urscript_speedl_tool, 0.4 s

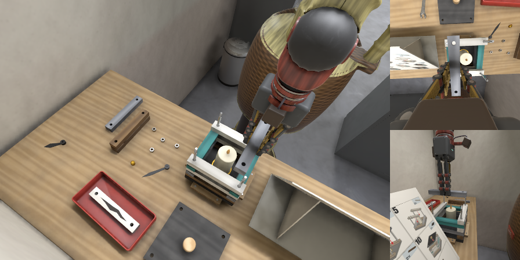R 185 455 276, -1 100 1, -86 -1 52, 27. Base. Camera 695, 7 83 55, 100 -8 0

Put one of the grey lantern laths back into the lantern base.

speedl(in_tool([0.000, -0.038, 0.045, 0.00, 0.00, 0.00]), a=5)
rq_move(254)
set_base([0.000, 0.000, 0.000])
